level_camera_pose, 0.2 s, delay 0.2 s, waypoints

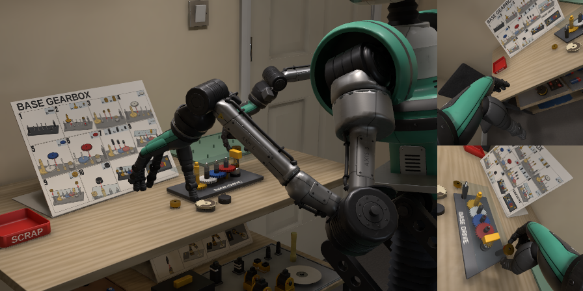R 52 492 1682, 1 100 0, -100 1 7, 21, tips 15 21 124, 15 70 125, 7 44 74, -10 41 66, -22 39 60. L -94 406 1099, 0 100 0, 80 0 -59, 96, tips 15 12 123, 21 -106 124, 4 -106 125, -13 -107 122, -28 -104 102. Base. Camera 580, 0 28 96, 100 0 0
R513623671501600500400501507021t500500500i500500500m500500500r500500500l500500500 L476601525500600500580500441096t500500500i500500500m500500500r500500500l500500500 B500500500

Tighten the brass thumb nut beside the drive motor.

R513623671500600499414500449022i500503500m500499499
